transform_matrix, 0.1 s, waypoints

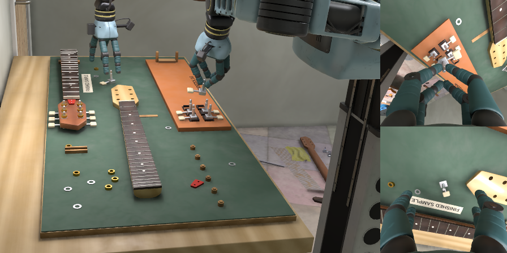R 594 -379 80, 0 0 -100, -26 97 0, 112, tips 19 -66 131, 19 66 131, -19 66 131, -19 -66 131. L 359 -60 140, 0 -32 -95, 80 -57 19, 3, tips 19 10 131, 19 -9 131, -19 -6 130, -19 6 131. Base. Camera 725 1205 574, -23 -89 -40, -97 22 7
right matrix: -0.966 -0.260 0.002 0.594 -0.260 0.966 0.001 -0.379 -0.002 0.001 -1.000 0.080; gripper: 0.112; thumb: 0.019 -0.066 0.131; index: 0.019 0.066 0.131; middle: -0.019 0.066 0.131; ring: -0.019 -0.066 0.131
left matrix: 0.603 0.797 -0.001 0.359 0.756 -0.573 -0.317 -0.060 -0.253 0.190 -0.948 0.140; gripper: 0.003; thumb: 0.019 0.010 0.131; index: 0.019 -0.009 0.131; middle: -0.019 -0.006 0.130; ring: -0.019 0.006 0.131
base: 0.000 0.000 0.000

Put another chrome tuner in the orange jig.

right matrix: -0.967 -0.254 0.002 0.594 -0.254 0.967 0.001 -0.378 -0.002 0.000 -1.000 0.081
left matrix: 0.559 0.828 0.041 0.378 0.779 -0.507 -0.368 -0.136 -0.284 0.237 -0.929 0.100; gripper: 0.000; thumb: 0.019 0.003 0.128; index: 0.019 0.002 0.127; middle: -0.019 0.001 0.127; ring: -0.019 -0.002 0.127
